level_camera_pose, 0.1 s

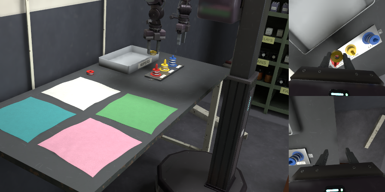R 278 575 2067, 0 100 0, 51 0 86, 56. L 90 556 1760, 0 100 0, 95 0 31, 39. Base. Camera 671, 3 43 90, 100 -8 0
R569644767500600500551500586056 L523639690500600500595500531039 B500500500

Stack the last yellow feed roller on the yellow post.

L534639692501600500597499525030
